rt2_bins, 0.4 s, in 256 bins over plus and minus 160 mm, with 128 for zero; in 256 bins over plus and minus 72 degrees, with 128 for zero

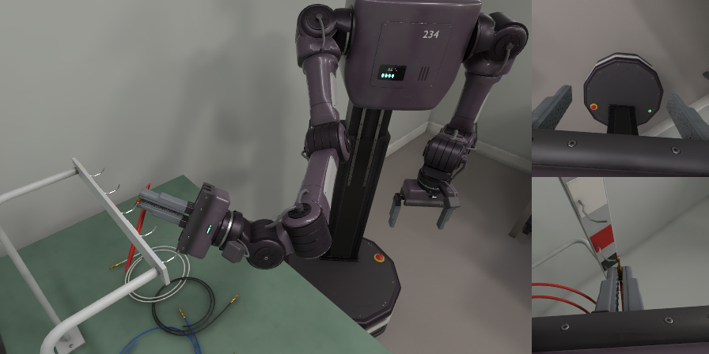R 598 -512 374, 0 -90 43, -40 39 83, 5. L 357 48 119, 0 0 -100, 0 -100 0, 110. Camera 1001 -313 741, -79 -3 -61, -5 100 2

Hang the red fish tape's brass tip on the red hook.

0 132 124 121 126 126 128 255 128 128 128 128 128 128 0
